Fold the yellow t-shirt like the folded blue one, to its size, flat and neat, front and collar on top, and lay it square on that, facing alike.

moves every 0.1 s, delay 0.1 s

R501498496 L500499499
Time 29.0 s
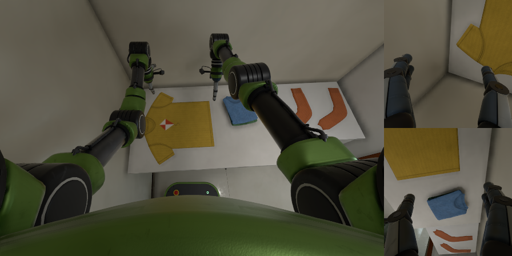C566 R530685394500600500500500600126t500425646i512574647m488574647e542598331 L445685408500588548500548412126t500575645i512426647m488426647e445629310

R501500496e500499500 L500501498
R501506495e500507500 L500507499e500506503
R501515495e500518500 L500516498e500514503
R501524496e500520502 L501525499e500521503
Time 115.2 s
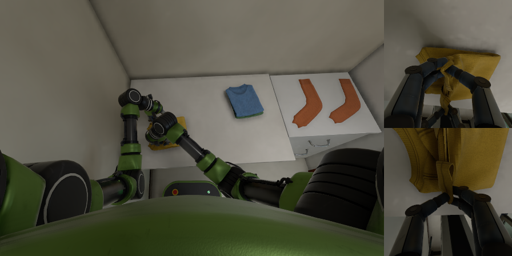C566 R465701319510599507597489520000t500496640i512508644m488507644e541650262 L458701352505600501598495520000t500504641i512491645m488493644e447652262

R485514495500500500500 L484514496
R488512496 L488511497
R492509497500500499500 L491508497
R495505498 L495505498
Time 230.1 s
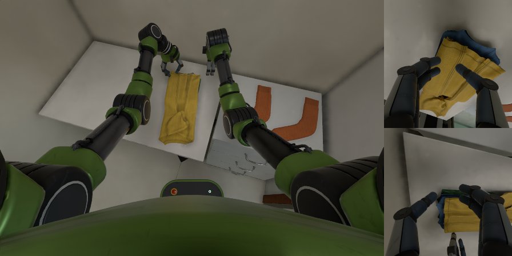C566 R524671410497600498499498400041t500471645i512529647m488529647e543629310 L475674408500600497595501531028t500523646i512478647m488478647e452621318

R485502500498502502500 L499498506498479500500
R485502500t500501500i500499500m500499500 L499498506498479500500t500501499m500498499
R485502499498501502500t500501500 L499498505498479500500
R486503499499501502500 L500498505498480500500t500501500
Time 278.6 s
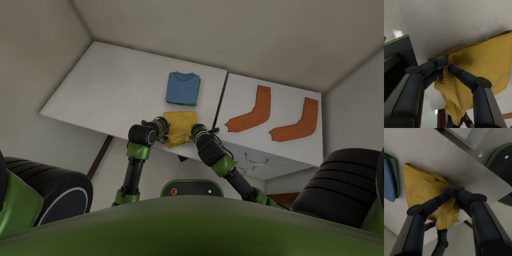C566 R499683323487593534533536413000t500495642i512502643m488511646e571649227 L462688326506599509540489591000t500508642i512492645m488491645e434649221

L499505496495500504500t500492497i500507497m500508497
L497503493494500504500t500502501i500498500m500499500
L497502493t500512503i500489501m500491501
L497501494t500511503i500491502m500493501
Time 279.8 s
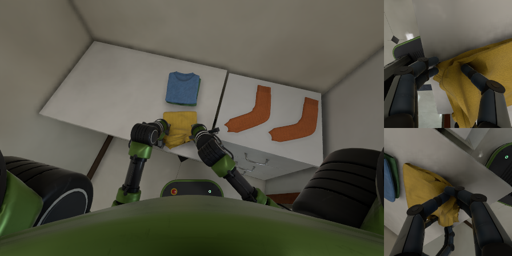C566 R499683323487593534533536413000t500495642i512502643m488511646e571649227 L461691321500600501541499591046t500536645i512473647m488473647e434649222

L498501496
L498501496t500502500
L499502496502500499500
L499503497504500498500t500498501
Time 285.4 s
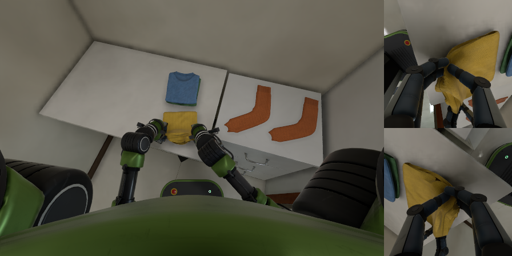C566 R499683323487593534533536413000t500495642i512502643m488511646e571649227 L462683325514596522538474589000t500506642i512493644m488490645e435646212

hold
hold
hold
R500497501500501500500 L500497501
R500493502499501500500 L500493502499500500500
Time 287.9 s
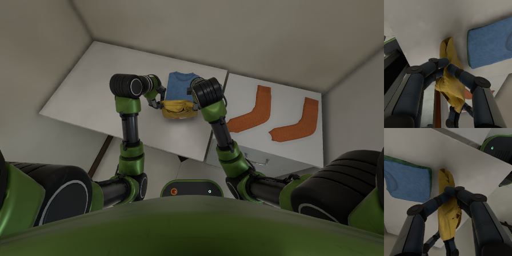C566 R499653351491599510515511402000t500496642i512502643m488511647e540651267 L461653353514599506544488589000t500506642i512494644m488490645e441652265

R501483524495505501500 L500485525495500503500
R501485524495505501500 L500486525495500503500
R501487522495504501500 L500488524496500502500
R501490519496504501500 L500490521496500501500
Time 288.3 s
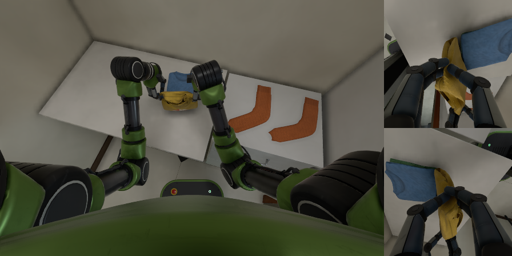C566 R505650356491599505509506401000t500496642i512502643m488511647e542650275 L467651360511599500545495589000t500506642i512494644m488490646e448650276

R501493515497503501500 L500493517497500500500
R501495511498503501500 L500495513498500500500
R500497507
R500498503 L500498503499500500500
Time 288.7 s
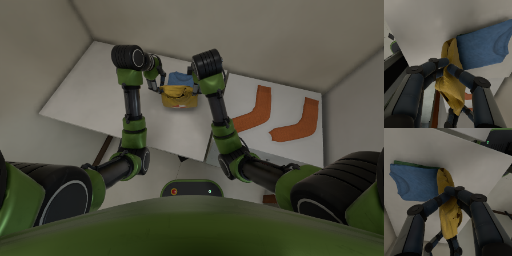C566 R506648360490599502506503400000t500496642i512502643m488511647e540647280 L467650364511599497545497589000t500506642i512494644m488490646e448648282

hold
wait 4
R500499498
hold
R501499498
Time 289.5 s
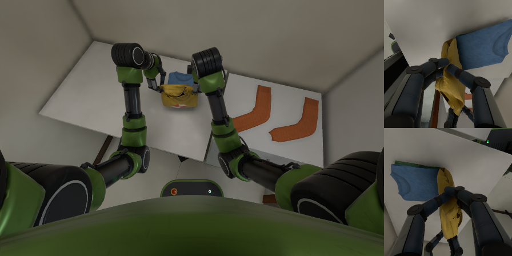C566 R505648361490599502506502400000t500496642i512502643m488511647e540647281 L467650365511599497545498589000t500506642i512494644m488490646e448648283

R501499498499500500500
hold
hold
hold
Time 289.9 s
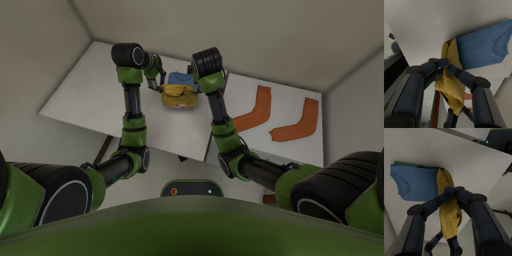C566 R506648360490599501506502400000t500496642i512502643m488511647e540647281 L467650365511599497545498589000t500506642i512494644m488490646e448648283

R500498502 L500497502
R499496505499501500500 L499495505499500500500
R498495509498501500500 L498494510498500501500
R498496513497502500500 L498495515496500502500
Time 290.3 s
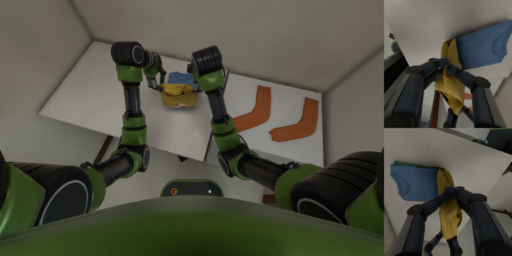C566 R505647362490599500505501400000t500496642i512502643m488511647e540646283 L467649366511599496545499590000t500506642i512494644m488490646e448647285

R499499518495502501500 L499497519495500503500
R501502521494502502500 L500501522495500503500
R502505523494502502500 L501504523495500503500
R503507523495502501500 L502506523496499502500
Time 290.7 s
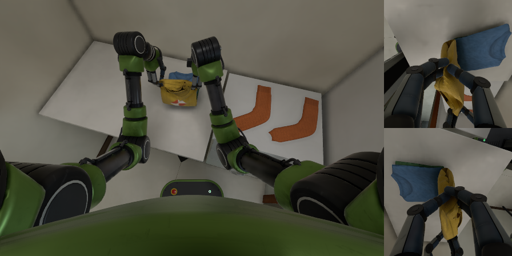C566 R505648368488599494503494400000t500496642i512502643m488511647e539643289 L466649373508599490545505589000t500506642i512494644m488489646e449643293

R503509523496502500500 L502508522496499502500
R503511523496502500500 L502509521497498502500
R503512523497502500500 L502511521497498501500
R503513522497502500500 L502512521497497501500
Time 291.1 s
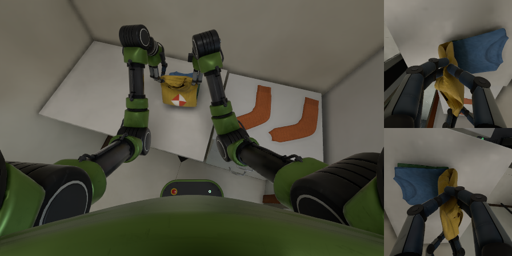C566 R506651376488599489501489401000t500496642i512502643m488511647e538640295 L467652380506599485543510590000t500506642i512494644m488489646e450639298

R503513522498502500500 L502513520498497500500
R503514521498502500500 L503513520498497500500
R503514521498501500500 L503513520498497500500
R503514520498501500500 L502513520498497500500
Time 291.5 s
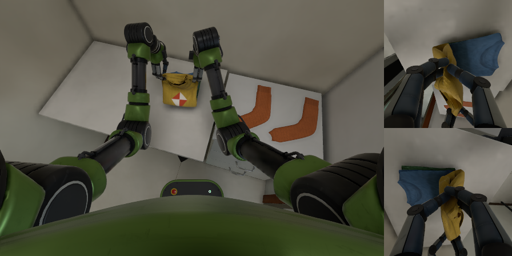C566 R507656383488598486499486401000t500496642i512502643m488511647e538637299 L468656387507598482540513591000t500506642i512494644m488489646e451636303

R503515520498501500500 L502514519498497501500
R503515520498502500500 L502514519498497501500
R502516519 L502515519
R502516519498501501500 L503515519499498501500
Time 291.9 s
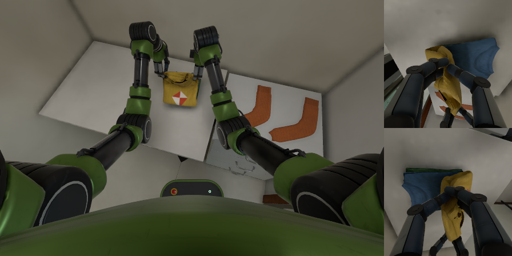C566 R507661389488598484498484401000t500496642i512502643m488511647e538634302 L468661393507598480537516591000t500506642i512494644m488489646e451633306

R502517518 L503515518499498501500
R503516518 L502515518
R503515516499500500500 L502515516499498500500
R502514513 L501514514
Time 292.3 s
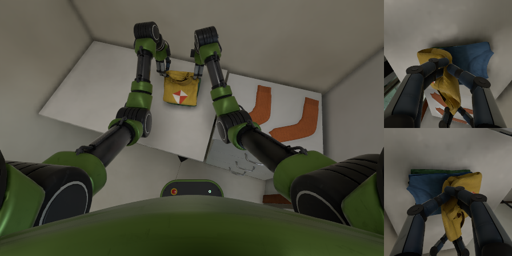C566 R508666395487598482498482402000t500496642i512502643m488511647e538631306 L469666399506597479536518592000t500506642i512494644m488489646e452630310

R501511510 L501511510
R501508507 L501508507
R501504504
hold
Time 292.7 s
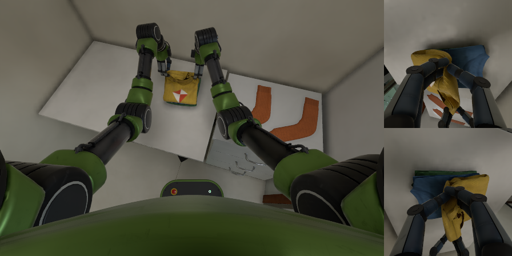C566 R508670398487597481498481402000t500496642i512502643m488511647e538628309 L469670402507597478535519592000t500506642i512494644m488489646e452626313

hold
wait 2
R500501501 L500501501
R501503502499501500500 L500503503499499501500
R501506505 L501506505
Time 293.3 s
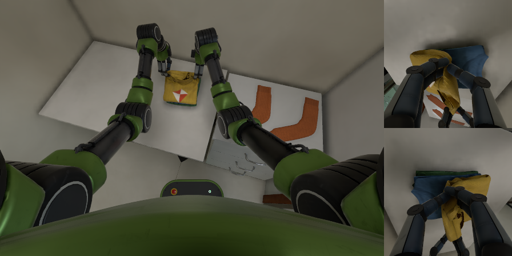C566 R508671399487597482498481402000t500496642i512502643m488511647e538628310 L469670403507597478535518592000t500506642i512494644m488489646e452626314

R501508507499501500500 L501508507499498501500
R501510509499501500500 L501510508499498500500
R502510510 L501511508499498500500
R502511510500501500500 L501511508500498500500
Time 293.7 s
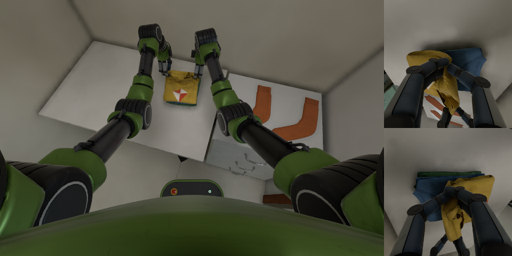C566 R508673402487597480497480402000t500496642i512502643m488511647e538625312 L469673405506597477533520592000t500506642i512494644m488489646e452623316

R502512510500502500500 L501511508500498500500
R502511510 L501511508500498500500
R503511510500502500500 L501511508500498500500
R503511510501502500500 L501511509501498500500
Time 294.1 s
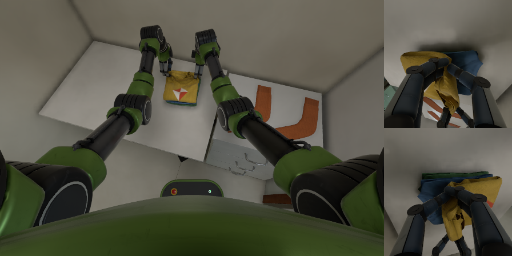C566 R509678405487597480495479402000t500496642i512502643m488511647e538621316 L470677408507597476531521593000t500506642i512494644m488489646e453620319

R503510510501502500500 L501510509501498500500
R502508508501502500500 L501507508501498500500
R501505506 L501505506
R501503503
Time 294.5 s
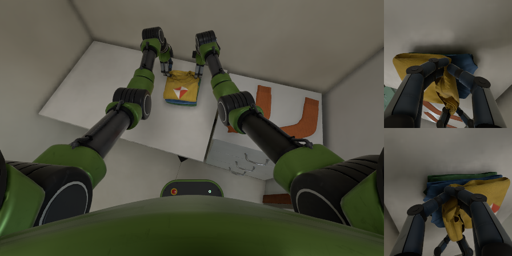C566 R510681409487597480493479402000t500496642i512502643m488511647e538618318 L470681412507597477529520594000t500506642i512494644m488489646e453616322

R501501501500501500500 L500501501
hold
L500499499
hold
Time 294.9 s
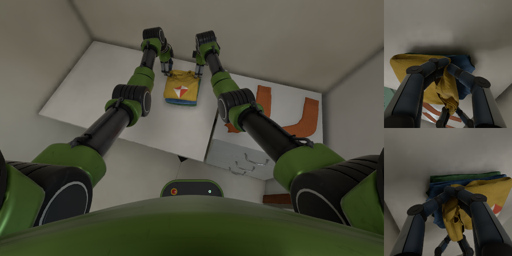C566 R510682409486597481492479402000t500496642i512502643m488511647e537617319 L470681413507597477528520594000t500506642i512494644m488489646e453615323

hold
hold
hold
L500498497
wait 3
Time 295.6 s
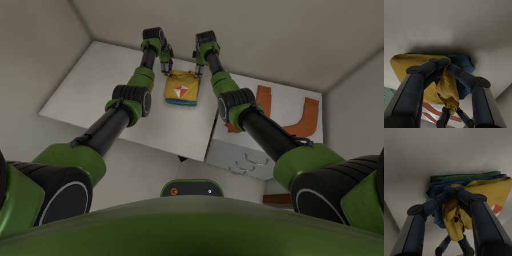C566 R510682410486597481492479402000t500496642i512502643m488511647e537617319 L470681412507597477528520594000t500506642i512494644m488489646e453615322

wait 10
R501499501503500500500t500512493m500483492 L501499501502500500500t500488494i500510496m500513494
R501499504505500500500t500505497i500499499m500489495 L502499504505500499500t500495498i500503498m500507497
R501499504507499500500t500490502i500512503m500503499 L502499504507500498500t500509502i500492501m500496500
R500498503508499500500t500490503m500502500 L502499503507501498500t500511503i500491502m500495501
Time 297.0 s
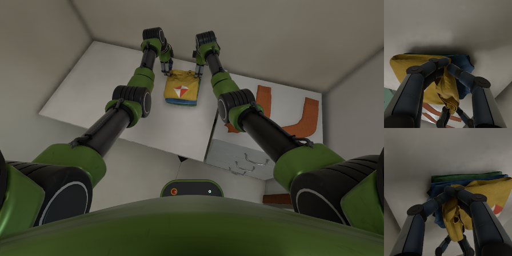C566 R510682411486598483492482402000t500495642i512503644m488511647e538618318 L470681413508598480528517594000t500506642i512493645m488489646e453617321

R500498502508499499500t500481503i500518503m500512500 L501498502508501498500t500518503i500483502m500488501
R500498501508500499500t500491502i500508501m500506500 L501497501508501498500t500509502i500493502m500494501
R500497501508500499500t500488501i500512501m500511500 L501498500508501497500t500510500i500490500m500490500
R501497501508500500500t500497500i500505500m500503500 L501497501508501497500t500504500i500496500m500496500
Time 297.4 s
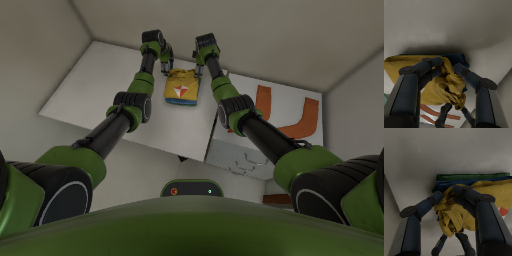C566 R510681412487599492493491401022t500479646i512518646m488519647e538623314 L471681415510599488530509595025t500522646i512480647m488480647e452622317

R501497501508500500500t500492500i500510500m500508500 L502497501508501497500t500507500i500492500m500492500
R501497501508499500500t500497500i500504500m500503500 L502497501508501498500t500503500i500496500m500496500
R500497501508499499500t500493500i500508500m500507500 L502497501507501498500t500506500i500493500m500493500
R500497501508499499500t500497500i500504500m500503500 L501497501507501498500t500504500i500496500m500496500
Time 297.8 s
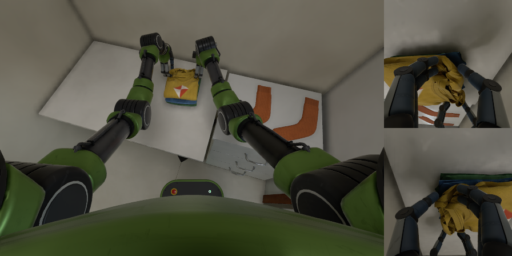C566 R510681413488599501493500400036t500472646i512526647m488526647e539627310 L471680416513599496531499595038t500528645i512473647m488473647e452626314

R500496502509500499500t500493500i500507500m500507500 L501497501508501497500t500506500i500494500m500493500
R500497501508500500500 L501497500508500497500m500495500
R500496501506500500500i500504500 L501497500
L500497500503500499500
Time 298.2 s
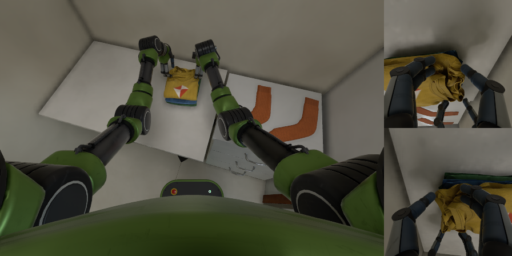C566 R510680414488599509494509401050t500466646i512532647m488533647e539630307 L472680416516599504531491594050t500534645i512467647m488467647e451629310

L500499499
hold
hold
hold
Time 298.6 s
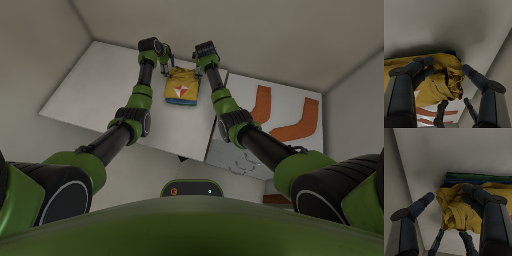C566 R510680414488599511494510401051t500465646i512533647m488534647e539630307 L472679417516598506531489594051t500535645i512467647m488466647e451630310

R500497498502500500500 L501496498502500500500
R499494497503499499500t500499500i500501500m500501500 L502493496503500500500t500501500i500499500m500499500
R497491495506499499500 L504491495506501500500
R496489494508498499500 L506489494508501500500
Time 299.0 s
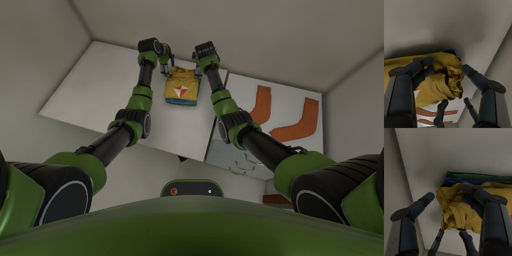C566 R510679414489599513494513401052t500465646i512534647m488534647e539631306 L472678416516598508531487594052t500535645i512466647m488466647e451630309

R494489494509498499500i500501500 L508489493510501499500i500499500
R493490495510497498500 L509490493510501499500
R491495496510497498500 L512495494510501498500
R489499498510497498500 L514499496510501498500
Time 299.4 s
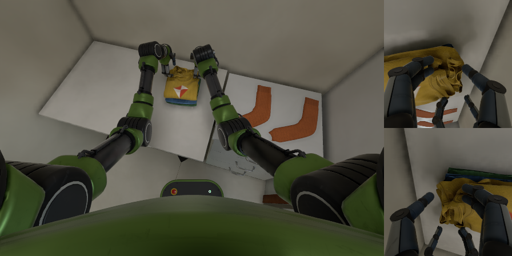C566 R507675413490597524498524403053t500464646i512534647m488534647e539636300 L475675415518597519532476592053t500535645i512466647m488466647e451636302

R489503499509497498500 L513503498509501499500
R491504501508498499500t500501500 L511505500508501499500i500501500
R494506503506498499500 L507504504507501499500
R498506506505498499500i500499500m500499500 L504505507505500500500i500501500
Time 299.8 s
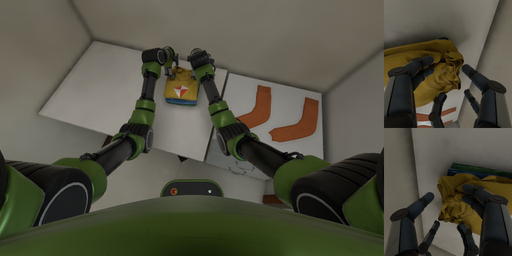C566 R505676413491595531500532405053t500465646i512534647m488534647e538638298 L478676415519594527533468589053t500535645i512466647m488466647e452639299

R500504509504499499500t500505499i500496500m500496500 L501504510504500500500t500495500i500503500m500504500
R502503511503499498500t500503500i500497500m500497500 L500503512503499500500t500497500i500503500m500503500
R502503512503499498500t500505499i500497499m500496499 L499502513503499500500t500496499i500504499m500504499
R503503512t500511498i500492499m500492499 L498502513503499501500t500489497i500509498m500509498
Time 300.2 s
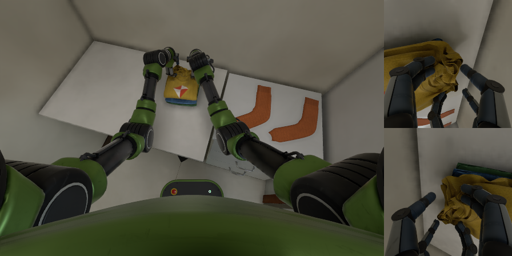C566 R504678417492593535503536407046t500469645i512531646m488531646e538637299 L479678419519593531533464587046t500532645i512469646m488469646e452638300

R503502511502499499500t500502500i500499500m500499500 L497501512t500499500i500501500m500501500
R503501511t500506499i500494499m500494499 L497502512502500501500t500494500i500505500m500505500
R503502511t500499502i500498501m500498501 L497502512t500500502i500501501m500501501
R504503511t500503500i500498500m500497500 L497502512t500497500i500502500m500503500
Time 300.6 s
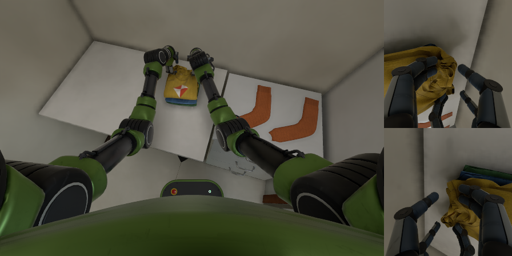C566 R505679421493593537504537407034t500475645i512526646m488526646e537634302 L478679423518593533533463587035t500526645i512474646m488474646e452635303

R504503510t500510498i500493499m500493499 L496503512501499500500t500490498i500508499m500508499
R504504510t500505500i500496500m500495500 L495504512t500496500i500504500m500504500
R504504509i500497501 L495503512500498500500t500497501i500503501m500504501
R504503508t500500502i500497501m500497501 L496503510t500499502i500503501m500503501
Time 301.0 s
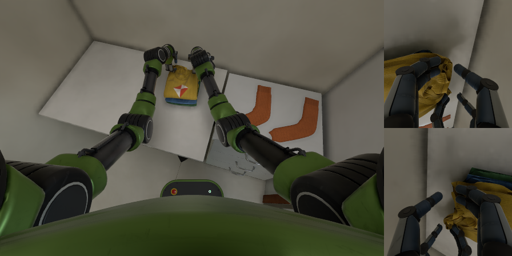C566 R506681424493593537504537407024t500481644i512522646m488521646e537633304 L477680427518592534532462587025t500520644i512478646m488478646e452633306

R504501507t500501501i500496501m500496501 L497501509t500498501i500504501m500504501
R503499506t500502500i500495500m500496500 L498499507t500497499i500503499m500503499
R503494505t500506498i500496499m500496499 L498494505t500489496i500508497m500508497
R503489504t500511496i500493497m500493497 L498489504t500498499i500502499m500502499
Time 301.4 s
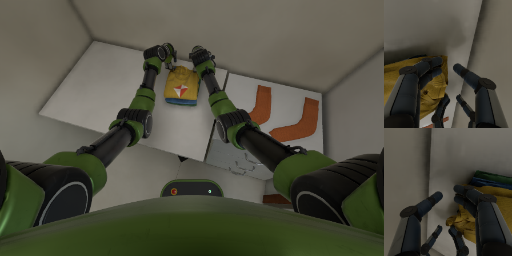C566 R507681427493593537504537407018t500483645i512517647m488517647e537630307 L475680431517593534531462587016t500516644i512483646m488483646e452630310

R503486502501499501500t500502499i500498499m500498499 L499486502500500499500t500495498i500505499m500505499
R502484501t500503499i500496499m500496499 L499484501t500502501i500498501m500499501
R502485500t500494503i500502502m500502502 L500485500t500495498i500503499m500503499
R501488500500500501500 L500487500t500502501i500499501m500499501
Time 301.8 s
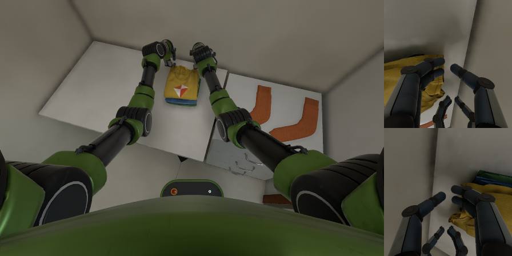C566 R508677428492592537504538408010t500487644i512514645m488513645e538630307 L475676431518592534531462587010t500513643i512485645m488486645e452629311

R501491500 Lt500504502i500499501m500498501
Rt500499500 L500495499
Li500499501
hold
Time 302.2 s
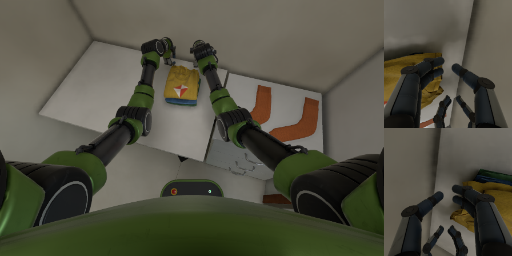C566 R508675428491592537504538407016t500483645i512516647m488515647e538630308 L475674432518592533531462587015t500516645i512484646m488485646e452629311

L501498499
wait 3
R500498496499500500500 L500497497499501500500
R499496494497500500500t500499500i500501500m500501500 L500495494497501500500t500501500i500499500m500499500
R498493490495500501500 L500493490495502500500
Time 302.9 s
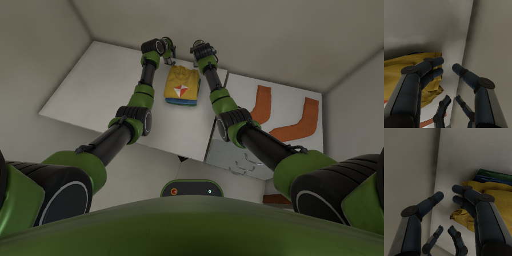C566 R508674428491593536504537407016t500483645i512516647m488516647e538630307 L475674431518593532531463588016t500517645i512484647m488484646e452629311

R498490487494501501500t500499500m500502500 L501492487494502500500t500502500m500499500
R497491483493501501500t500499500 L501492482493502501500t500501500
R497493479492501501500t500499500i500501500 L501493479492502502500t500501500i500499500m500499500
R496495477491501500500 L501495475492501503500
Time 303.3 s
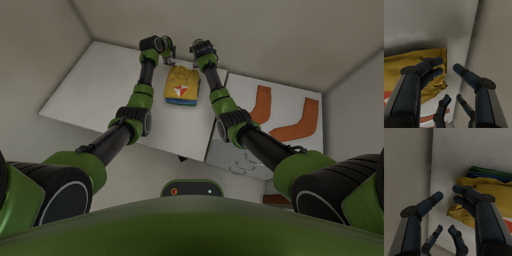C566 R507672423491595529503530405018t500482645i512517647m488517647e538631306 L475672426518595525534470589018t500518645i512483647m488483646e452630310

R496496475491501500500 L501497474492501503500
R496497474492501500500 L501498473492501503500
R496498473492501500500t500499500 L501499473492501503500m500499500
R496499472492501500500 L500499472492501503500
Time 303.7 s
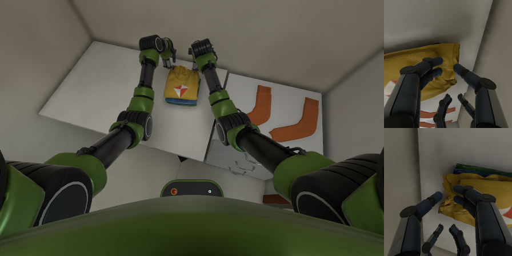C566 R506671415491597521501521402019t500481645i512518647m488517647e537633304 L475671418515597517535479591019t500519645i512482647m488483646e452632307

R495499472492501500500 L500499472493501503500
R495500472493500499500 L500500471493500503500
R495501471493500499500 L500501470493500503500
R495503470493500499500 L499502470493500503500
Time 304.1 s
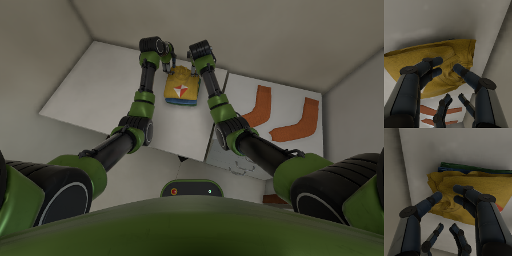C566 R504672406491599513501513401020t500481645i512518647m488517647e537635301 L475671409512599509536487592020t500519645i512482647m488482646e452636303

R495504470492500499500 L499504469493500503500
R495505471492500499500 L499505470494500504500
R496506473493500499500 L500507472494500504500
R497508477494500499500 L500508477495500503500
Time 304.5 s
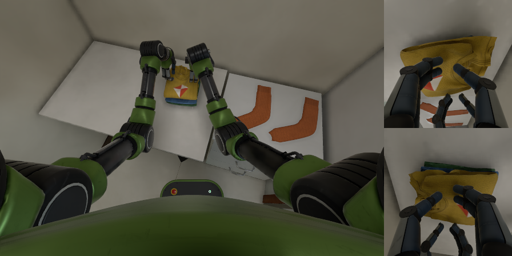C566 R502673397492600505501505400020t500481645i512518647m488517647e537638297 L475673400509600503537494593020t500519645i512482647m488482646e453639298

R498511482 L499510482496500502500
R498513487497500500500 L499514487497500501500
R499517490 L499517490498500501500
R500517493498500500500 L500518493
